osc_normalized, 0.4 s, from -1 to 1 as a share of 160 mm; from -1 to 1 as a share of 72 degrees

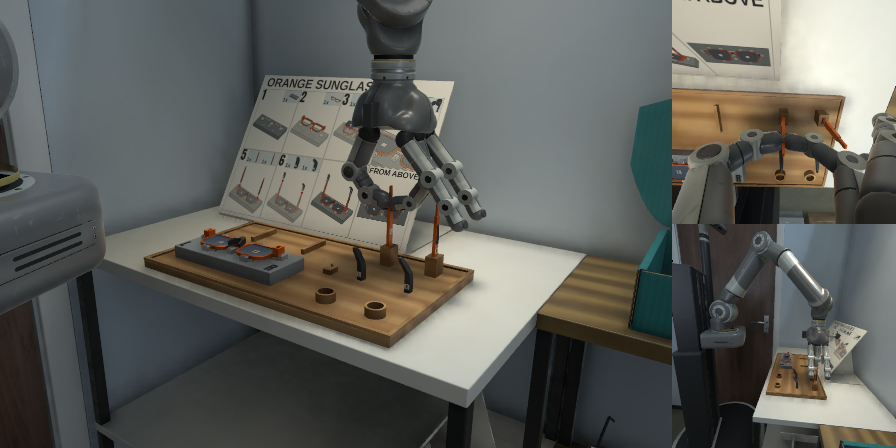R 488 -296 97, 0 -2 -100, -29 -96 2, 0, tips 0 -13 157, 30 116 164, 0 9 159, -30 115 165. Camera -272 -459 305, 91 29 -29, 31 -95 1

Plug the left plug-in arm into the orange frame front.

[-0.058, 0.389, 0.225, 0.000, 0.000, 0.000, 1.00, 0.000, 0.011, 0.001, 0.000, -0.060, 0.039, 0.000, -0.011, 0.001, 0.000, -0.054, 0.036]
